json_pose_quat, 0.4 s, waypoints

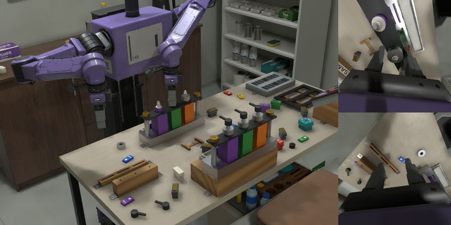R 400 -420 201, 0 0 -100, -84 54 0, 50. L 390 -79 158, 0 0 -100, -78 62 0, 47. Base. Camera 1576 -1066 926, -68 56 -47, 65 76 -5
{"right": {"position": [0.400, -0.420, 0.201], "rotation": [0.001, 0.480, -0.877, -0.002], "gripper": 0.050}, "left": {"position": [0.390, -0.079, 0.158], "rotation": [0.000, -0.434, 0.901, 0.001], "gripper": 0.047}, "base": [0.000, 0.000, 0.000]}

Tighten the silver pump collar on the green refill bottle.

{"left": {"position": [0.390, -0.078, 0.157], "rotation": [0.000, -0.147, 0.989, 0.001], "gripper": 0.003}}
